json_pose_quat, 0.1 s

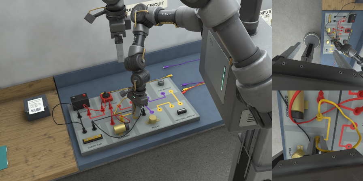R 397 -320 58, 19 11 -98, 51 -86 0, 17. L 450 -79 590, 0 0 -100, 0 -100 0, 110. Base. Camera 470 828 1135, -6 -78 -63, -99 12 -5
{"right": {"position": [0.397, -0.320, 0.058], "rotation": [0.027, -0.959, -0.262, -0.104], "gripper": 0.017}, "left": {"position": [0.450, -0.079, 0.590], "rotation": [0.001, -1.000, -0.002, 0.001], "gripper": 0.110}, "base": [0.000, 0.000, 0.000]}

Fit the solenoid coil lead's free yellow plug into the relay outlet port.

{"right": {"position": [0.397, -0.321, 0.057], "gripper": 0.000}, "left": {"position": [0.450, -0.080, 0.590]}}
